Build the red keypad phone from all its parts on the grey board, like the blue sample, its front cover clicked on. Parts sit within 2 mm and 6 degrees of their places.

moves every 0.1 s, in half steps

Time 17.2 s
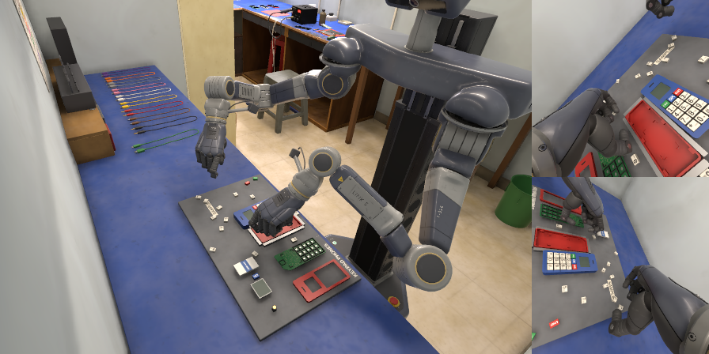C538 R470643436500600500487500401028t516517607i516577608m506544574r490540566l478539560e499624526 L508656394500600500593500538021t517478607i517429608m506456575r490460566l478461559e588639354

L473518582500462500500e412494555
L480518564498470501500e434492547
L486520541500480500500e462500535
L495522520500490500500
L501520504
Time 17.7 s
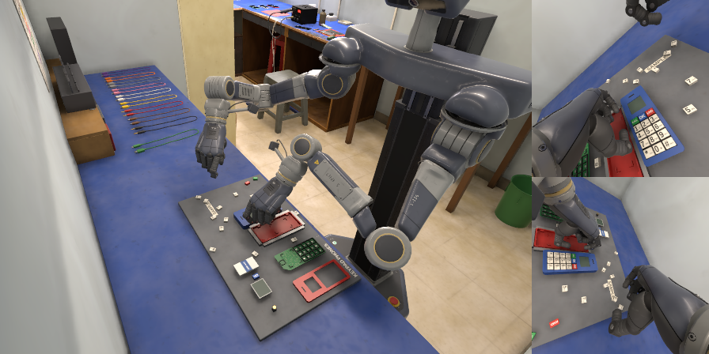C538 R470643436500600500487500401028t516517607i516577608m506544574r490540566l478539560e499624526 L504662406500600499583500556021t517478607i517429608m506456575r490460566l478461559e573639365

R504498499 L502512499
hold
hold
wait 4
L504502499
L506506498501502502500
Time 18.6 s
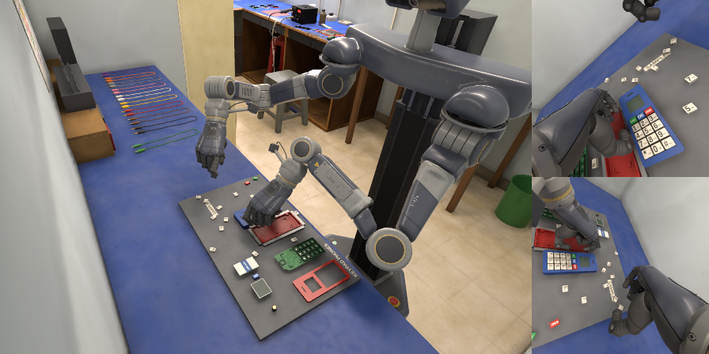C538 R470643436500600500487500401028t516517607i516577608m506544574r490540566l478539560e499624526 L504663406500600499583500556021t517478607i517429608m506456575r490460566l478461559e573639365

L506508498
L504508501
L503504503
L500500508
L499500513
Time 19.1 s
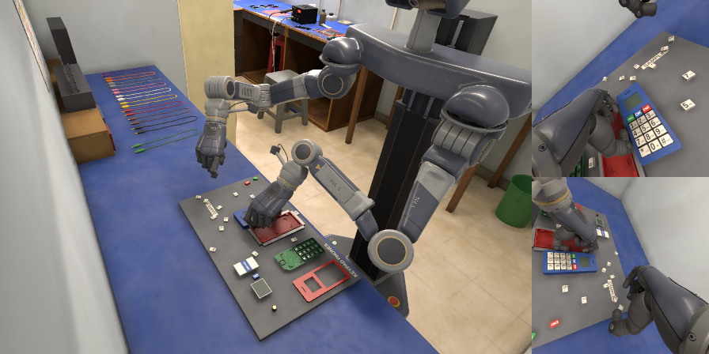C538 R470643436500600500487500401028t516517607i516577608m506544574r490540566l478539560e499624526 L504665407500600500583500555021t517478607i517429608m506456575r490460566l478461559e574640365

L499500513
L499500513
L500500515
L500498515
L499498513
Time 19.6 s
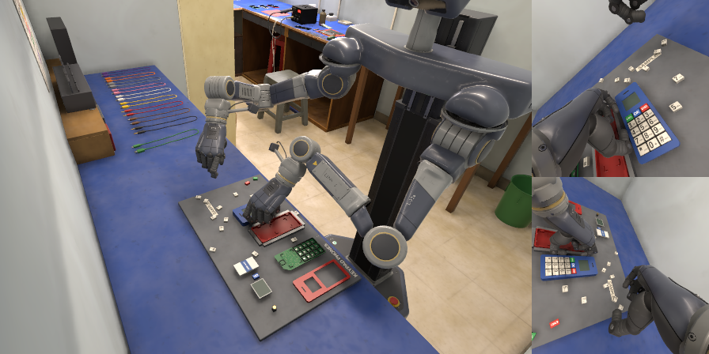C538 R470643436500600500487500401028t516517607i516577608m506544574r490540566l478539560e499624526 L503665411500600500583500555021t517478607i517428608m506456575r490460566l478461559e572640368

L500498508
L502500506
hold
hold
hold
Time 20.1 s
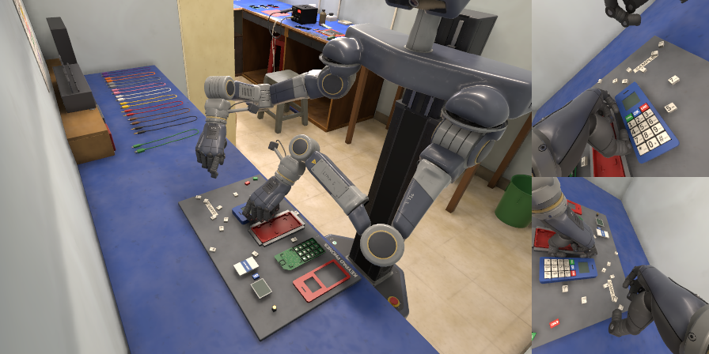C538 R470643436500600500487500401028t516517607i516577608m506544574r490540566l478539560e499624526 L503665412500600500583501555021t517478607i517428608m506456575r490460566l478461559e571640368

L502490499
L501482498500502500500
L500478485500516500500e506486476
L495478466500534500500
L488484443502556499500
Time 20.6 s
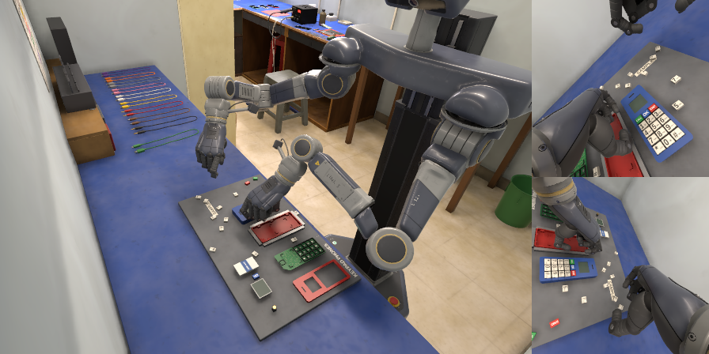C538 R470643436500600500487500401028t516517607i516577608m506544574r490540566l478539560e499624526 L502661407500600500592500538021t517478607i517428608m506456575r490460566l478461559e573638364

L486492427502574499500
L486496421500582500500e573480432
L485498421500582500500
L483498424502580501500e537462453
L484498426502578501500e515458465
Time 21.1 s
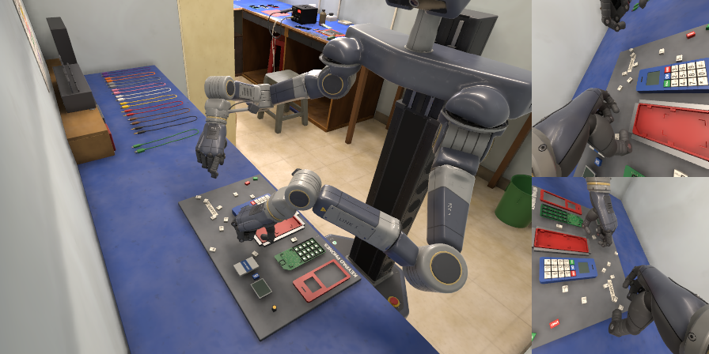C538 R470643436500600500487500401028t516517607i516577608m506544574r490540566l478539560e499624526 L497660386501600500593499464021t517478607i517428608m506456575r490460566l478461559e589631347

L485498423501578502500
L484498426501578502500
L487502437501568502500
L489508453501552502500
L494512472500534500500
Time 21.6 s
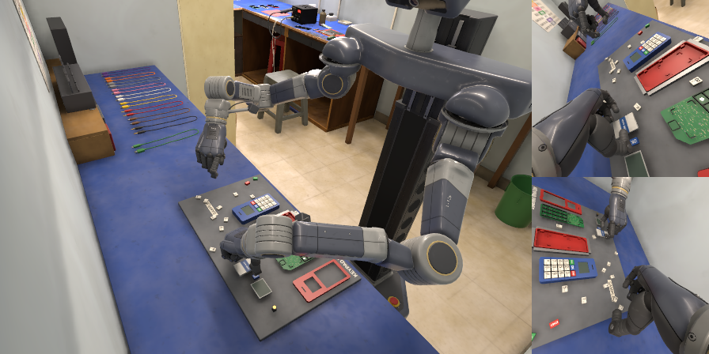C538 R470643436500600500487500401028t516517607i516577608m506544574r490540566l478539560e499624526 L493661369500600500557500418021t517478607i517428608m506456575r490460566l478461559e582623346

L499512488500516500500
L503508497
hold
L502500501
hold
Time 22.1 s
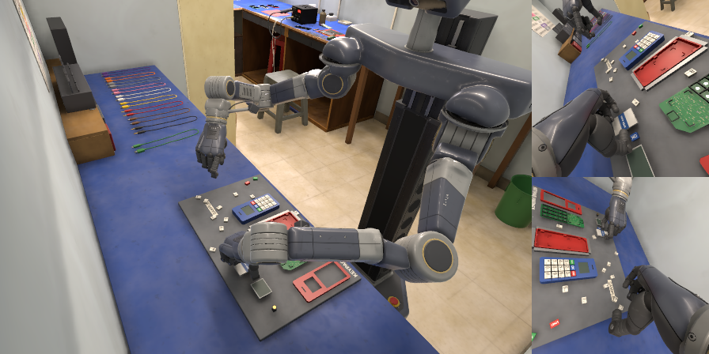C538 R470643436500600500487500401028t516517607i516577608m506544574r490540566l478539560e499624526 L493663369500600500553500415021t517478607i517428608m506456575r490460566l478461559e580622346

hold
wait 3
L504504499
L504508499
L504508499
L502504501
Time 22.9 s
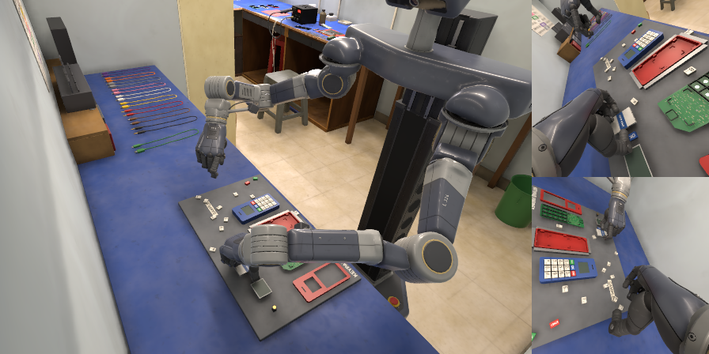C538 R470643436500600500487500401028t516517607i516577608m506544574r490540566l478539560e499624526 L494665369500600500553500415021t517478607i517428608m506456575r490460566l478461559e580623347

hold
hold
hold
L502500499t500491500i501509500
Lt500488500i501512500
Lt500493499i500501499
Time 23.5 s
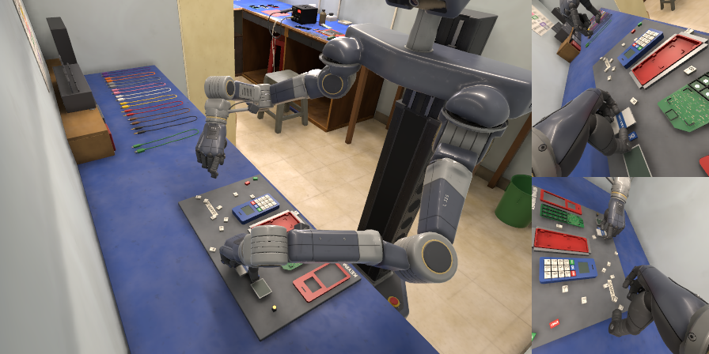C538 R470643436500600500487500401028t516517607i516577608m506544574r490540566l478539560e499624526 L493665369500600500553500415017t517476608i517432609m506456575r490460566l478461559e580623347

Lt500497497i500502497m500500498r500500499l501500499
Lt500496496i501504496m500500497r500500497l501500497
Lm500500497
L502492501m500500497r500500497
L502480501m500500497r500500497l501499497
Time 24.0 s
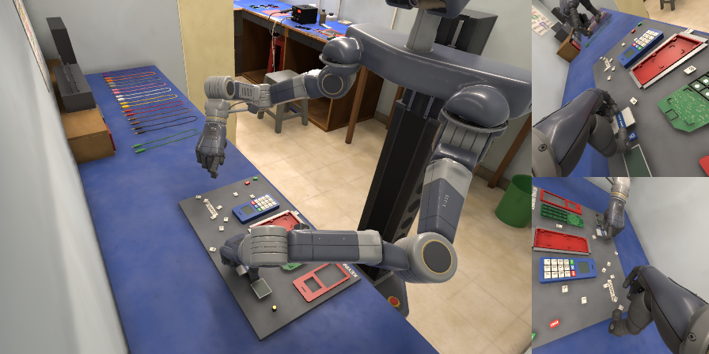C538 R470643436500600500487500401028t516517607i516577608m506544574r490540566l478539560e499624526 L493665369500600500553500415017t517475606i517431607m506456571r490460563l479461557e580623347

L508474508
L517478524t501496499m500500497r500500497e512496491
L529484546m500500497r500500497l500500498
L544490569502500499500
L551496581501500498500m500500497r500499498l500500498
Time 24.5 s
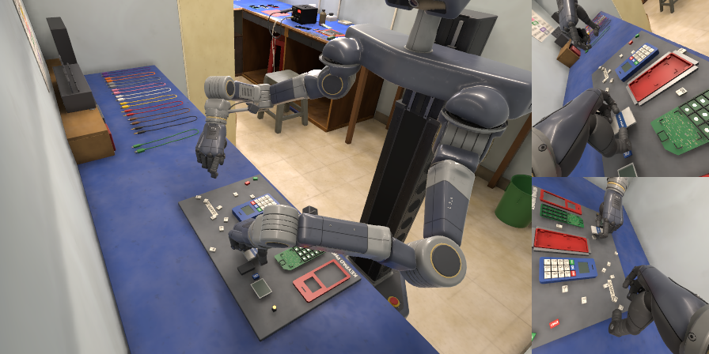C538 R470643436500600500487500401028t516517607i516577608m506544574r490540566l478539560e499624526 L498660376500600500553500415017t517475606i517431607m506456567r490460559l479460553e585625345

L554500585501500498500e525522501
L552500585501500498500
L552500585503500497500m500499498r499499499l500499499
L547506572
L535516553501500498500
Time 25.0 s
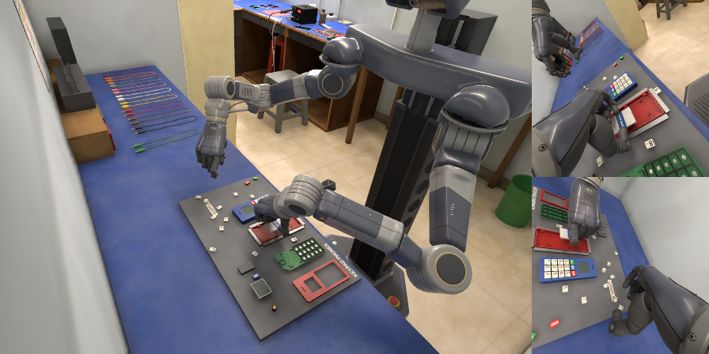C538 R470643436500600500487500401028t516517607i516577608m506544574r490540566l478539560e499624526 L513661401502600502554500416017t518476606i517431607m506455563r490459557l479459551e591632347

L522520533t500495499r500499499l500499499
L510516514
L502508501
hold
L502500499
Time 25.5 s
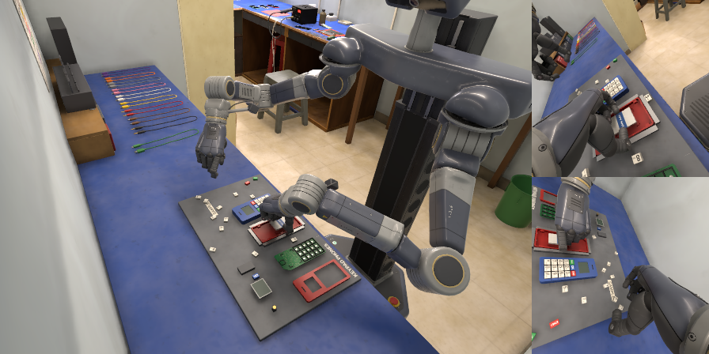C538 R470643436500600500487500401028t516517607i516577608m506544574r490540566l478539560e499624526 L516664405503600502554500416017t517475607i517431607m506455563r490458556l478458550e592634348

hold
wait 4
L502500499502502493500
L504502499505504488500
L502504499504502491500e489490497
L502504499
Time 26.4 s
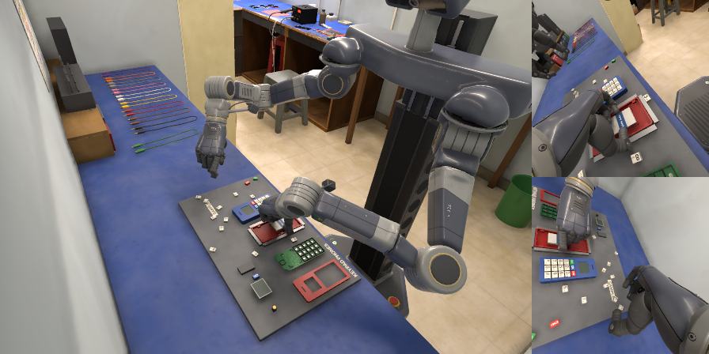C538 R470643436500600500487500401028t516517607i516577608m506544574r490540566l478539560e499624526 L516665405509600504552499415017t517475607i517431607m506455563r490458556l478458550e590633348

L502504499
hold
L502502501
L502502501
hold
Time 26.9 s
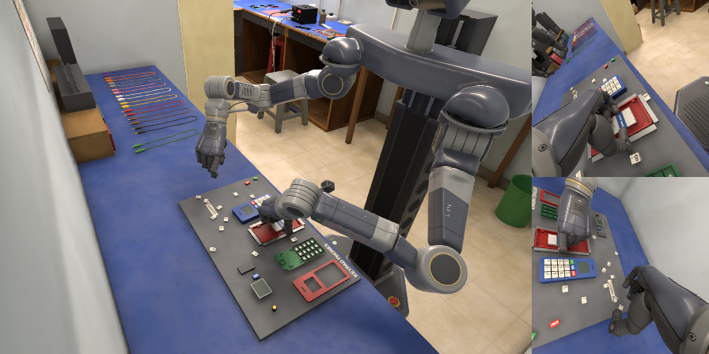C538 R470643436500600500487500401028t516517607i516577608m506544574r490540566l478539560e499624526 L516666405510599504552498415017t517475607i517431607m506455563r490458556l478458550e590633348

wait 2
L502502499t499498499i500502500
Lt501500500i500501500
L502498499t500502500i500499500
L502490499
L506478492499500502500
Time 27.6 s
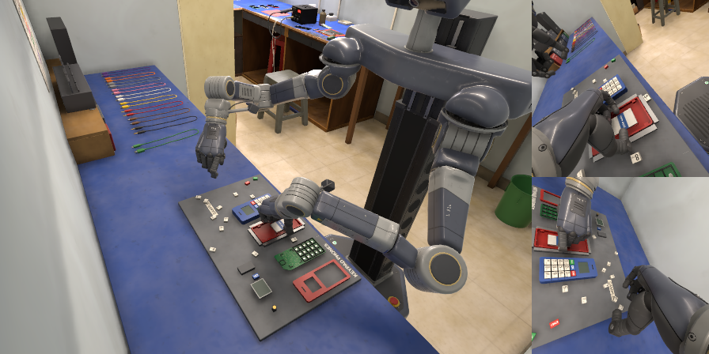C538 R470643436500600500487500401028t516517607i516577608m506544574r490540566l478539560e499624526 L516664405510599504552498415019t518477607i517430607m506455563r490458556l478458550e590633348

L515466479i500499500m500501505r500502503l500501501
L526470460499500504500m500500506r500502506l501502505
L538486442498500507500m500500506r500500505l500502504
L543496430496498507500m500500506r500500503l501501506e569506485
L546498425496498507500m500501505r500500502e571504487
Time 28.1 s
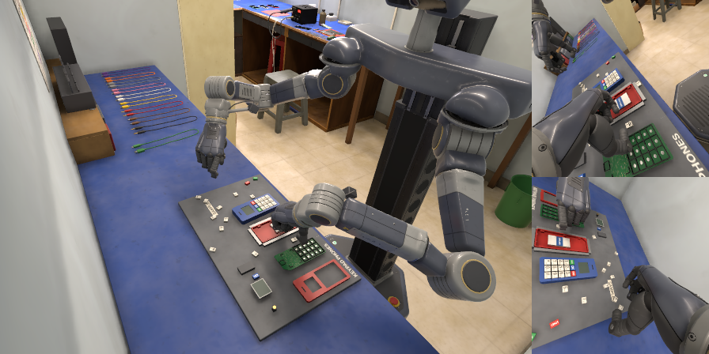C538 R470643436500600500487500401028t516517607i516577608m506544574r490540566l478539560e499624526 L525660390503600501553499415019t517477607i517430607m506456571r490459562l479461556e601633344

L540504435498500507500r500500502l501500504e561508496
L529514455497500505500m500500502r500500502l500500502e546512502
L518516474r500500502
L508514490r500500502
L501508498
